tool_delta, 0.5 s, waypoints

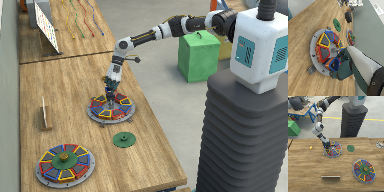R -174 1027 1546, -38 93 -2, 7 1 -100, 31, tips 15 15 124, 14 77 125, 6 45 63, -10 43 56, -22 42 51. Base. Camera 1093, 0 57 82, 100 0 0

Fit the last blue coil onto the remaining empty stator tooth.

R501508502497497496485t501527494i503474494m500500501r500499500l500500500 B500500500
